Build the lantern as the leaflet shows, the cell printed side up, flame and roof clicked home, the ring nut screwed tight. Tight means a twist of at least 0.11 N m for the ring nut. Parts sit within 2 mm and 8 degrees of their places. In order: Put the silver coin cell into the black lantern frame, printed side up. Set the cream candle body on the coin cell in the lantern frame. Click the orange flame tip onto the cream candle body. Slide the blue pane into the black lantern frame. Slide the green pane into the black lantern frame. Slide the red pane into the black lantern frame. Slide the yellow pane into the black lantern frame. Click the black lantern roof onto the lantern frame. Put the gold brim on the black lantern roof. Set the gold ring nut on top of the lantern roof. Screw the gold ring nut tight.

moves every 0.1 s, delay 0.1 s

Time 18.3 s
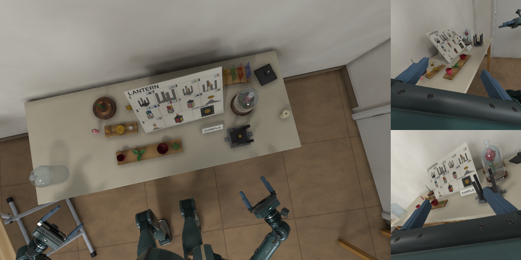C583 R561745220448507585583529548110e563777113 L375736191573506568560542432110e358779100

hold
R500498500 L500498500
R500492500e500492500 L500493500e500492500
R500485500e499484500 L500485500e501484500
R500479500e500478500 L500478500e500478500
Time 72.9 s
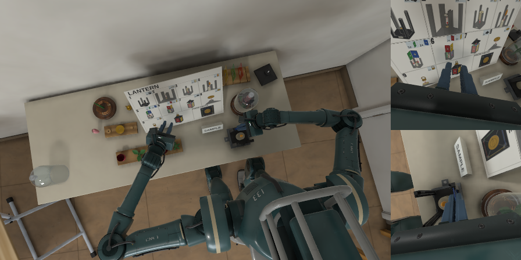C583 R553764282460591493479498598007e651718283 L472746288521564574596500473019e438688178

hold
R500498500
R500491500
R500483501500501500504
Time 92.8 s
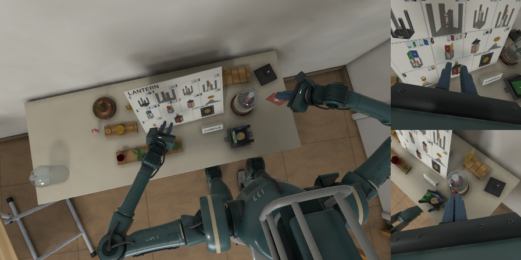C583 R581711305453586521540499591001e677678271 L473746288521564574596500473019e438688178

R486516459500481500500
R484519459499481500500
R483521459499481500500
R484521459500481500500
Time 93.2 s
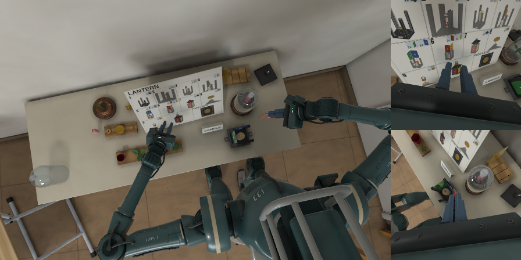C583 R574718288449586507513500599001e677681272 L473746288521564574596500473019e438688178

R484520460500481500500e489505510
R485519461500482500500
R487518468500485500500
R490517476499489500500
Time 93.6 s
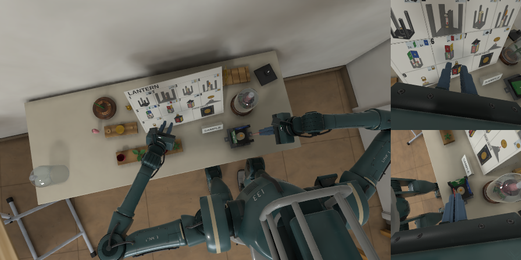C583 R568727271450586494486500599001e672683276 L472746288521564574596500473019e438688178

R494515486499493500500
R497512495
R499507499
hold
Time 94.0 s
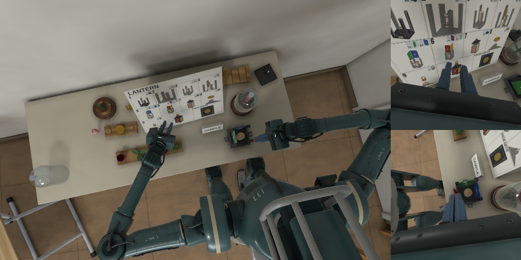C583 R566732266450586489478500598001e668687279 L472746288521564574596500473019e438688178

hold
hold
R494501499
R487503498501500500500
R483505496
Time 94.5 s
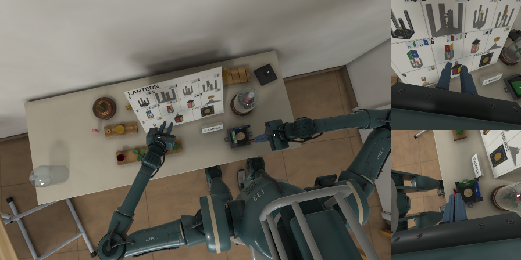C583 R565733266450586489478500598001e667687280 L473746288521564574596500473019e438688178

R482505496501501499500
R487506497
R492508498
R497509499
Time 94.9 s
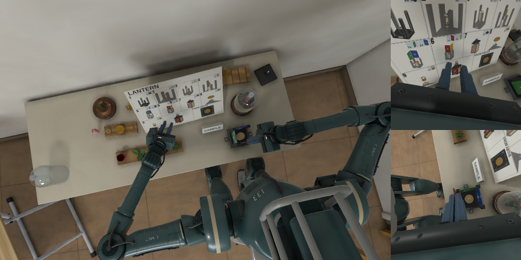C583 R558735264451587490479499598001e659687284 L472746288521564574596500473019e438688178

R499508499
R499507500
R500507500
R500507501e500500500
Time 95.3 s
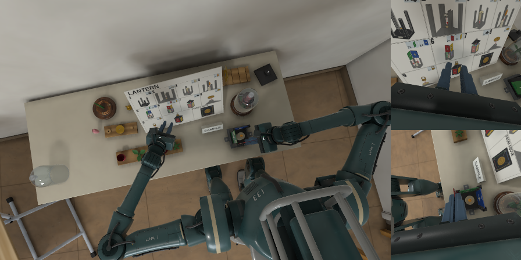C583 R557739264451587490479499598001e658689285 L473746288521564574596500473019e438688178

R500506500
R500503500
hold
hold
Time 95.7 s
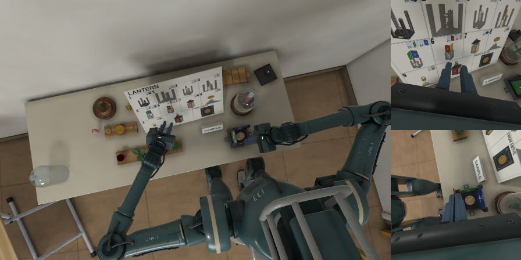C583 R557741264451587490479499598001e658689285 L472746288521564574596500473019e438688178

hold
R500506500
R500515500
R500525500
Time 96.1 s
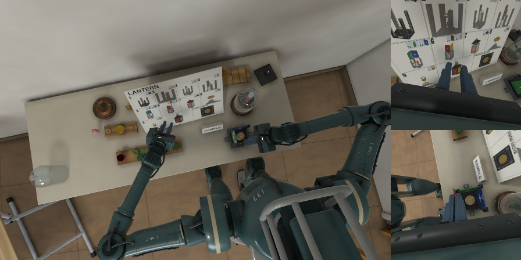C583 R557743264451586490479499598001e658690285 L472746288521564574596500473019e438688178

R500531500
R501534500
R501532500
R500526500
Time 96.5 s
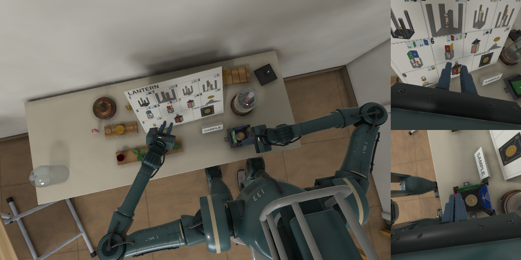C583 R557756264451586490479499598001e658697285 L473746288521564574596500473019e438688178

R500519500
R501513500e498503500
R501510500e498502500
hold
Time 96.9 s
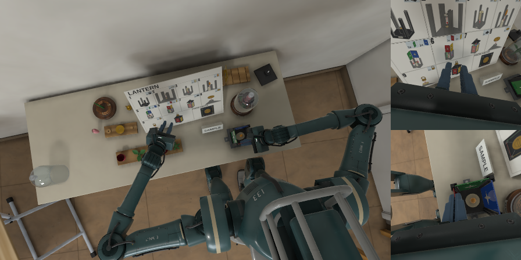C583 R557763264450586490478499598001e657702284 L473746288521564574596500473019e438688178

R500503500500500499500
hold
hold
R500503500500500499512
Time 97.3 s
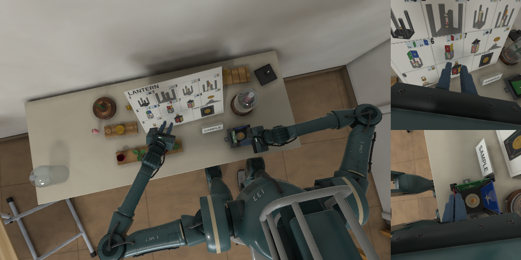C583 R557763264450586490478499598001e657702285 L473746287521564574596500473019e438688178

hold
hold
hold
R501499500
R504494501
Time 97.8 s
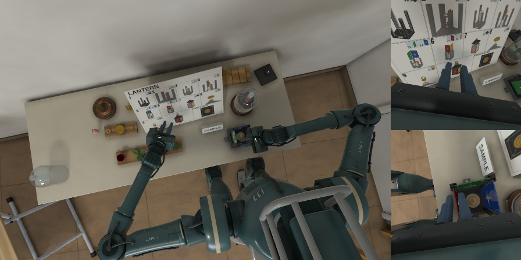C583 R557764264451587490478499598013e656702285 L473746288521564574596500473019e438688178

R507487502
R510479503
R511474502500500501500
R508474502
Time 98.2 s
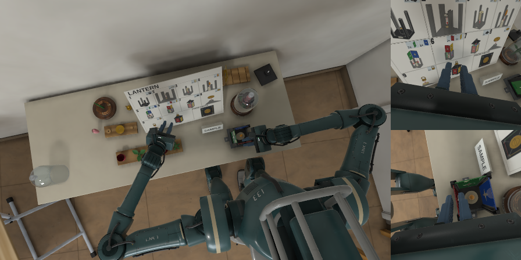C583 R560759264451587490479499598013e660699284 L473746288521564574596500473019e438688178

R504477500
R500481500
R499486500
R500493500
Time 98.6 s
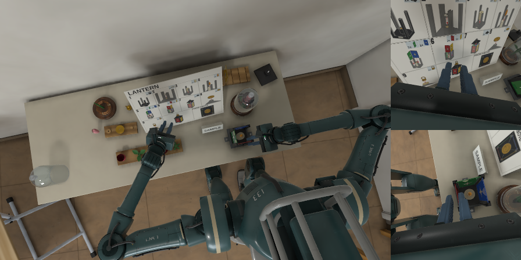C583 R562749265451586490479499598013e663694282 L472746288521564574596500473019e438688178

hold
hold
hold
B500500503
B499501510
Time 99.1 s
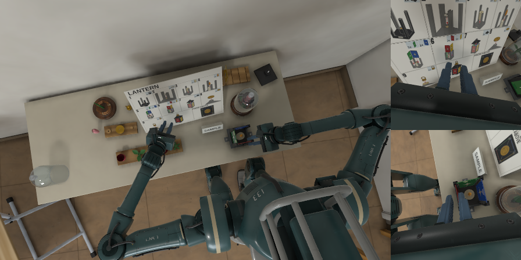C583 R562747265451587490479499598013e663693282 L473746288521564574596500473019e438688178

B497503521
B495504533
B494505543
B493505552
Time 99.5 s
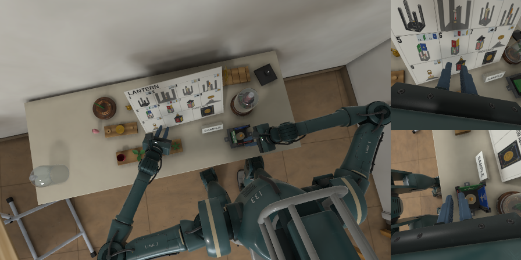C583 R557747263451586487473499596013e657693286 L467746281517564575598500478019e438688169

B492506561
B491507568
B490507574
B489508578
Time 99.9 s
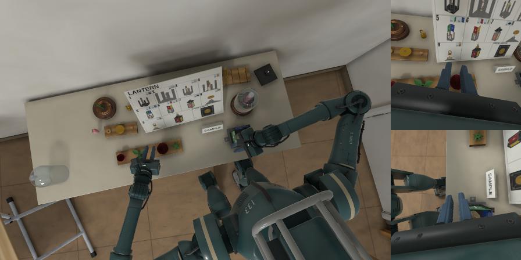C583 R543747256454586479457499590013e638693296 L451746257503564576600500496019e442688142

B489508580
B489508580
B489508579
B489508577
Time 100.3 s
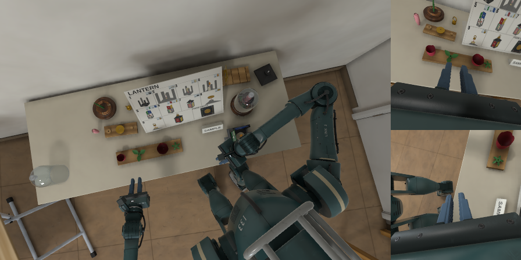C583 R527747242461587469437499577013e609693303 L437746222485564575598500519019e455688108

B490507573
B491506566
B492506559
B494505550
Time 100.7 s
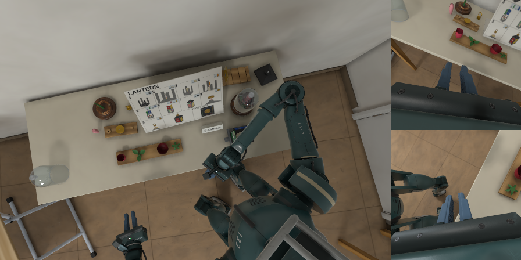C583 R515747226468587461422499562013e583693304 L431746187470564570592500540019e474688080

B495504541
B496503530
B497502519
B499501508
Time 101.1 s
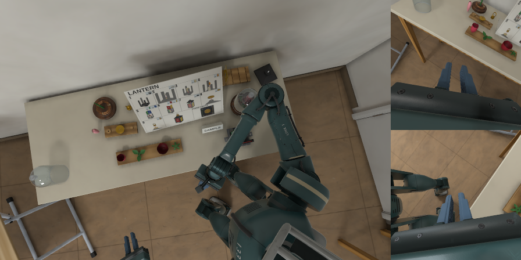C583 R510747217473587458415499552013e567693302 L432746168462564566586500550019e487688066

hold
hold
hold
hold
